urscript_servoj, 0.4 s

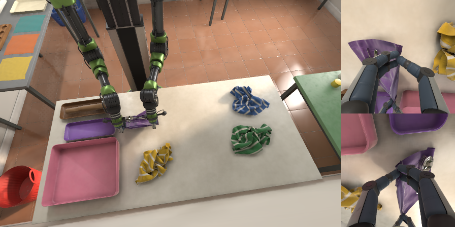R joints -19 5 89 -14 -56 -158, 545 -88 96, 0 0 -100, -100 0 0, 0, tips 0 -5 143, 12 7 145, -12 7 145. L joints -16 4 90 -12 -56 -161, 546 111 97, 0 0 -100, 100 1 0, 0, tips 0 5 143, 12 -6 146, -12 -6 145. Torso joints 765. Base. Camera 960 175 1057, -44 5 -90, 14 99 -1
servoj([-0.3248, 0.0869, 1.5453, -0.2451, -0.9737, -2.7514]) # right
rq_move(255) # right
set_thumb([0.000, -0.005, 0.143]) # right
set_index([0.012, 0.007, 0.145]) # right
set_middle([-0.012, 0.007, 0.145]) # right
servoj([-0.2721, 0.0718, 1.5676, -0.2135, -0.9724, -2.8015]) # left
rq_move(255) # left
set_thumb([0.000, 0.005, 0.143]) # left
set_index([0.012, -0.006, 0.146]) # left
set_middle([-0.012, -0.006, 0.145]) # left
set_torso([0.765])
set_base([0.000, 0.000, 0.0000])

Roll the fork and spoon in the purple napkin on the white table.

servoj([-0.3063, 0.1687, 1.3581, -0.2529, -0.8633, -2.7394]) # right
set_thumb([0.000, 0.004, 0.138]) # right
set_index([0.012, -0.001, 0.142]) # right
set_middle([-0.012, -0.001, 0.142]) # right
servoj([-0.2566, 0.1523, 1.3837, -0.2196, -0.8648, -2.7918]) # left
set_thumb([0.000, -0.003, 0.139]) # left
set_index([0.012, 0.002, 0.142]) # left
set_middle([-0.012, 0.002, 0.142]) # left
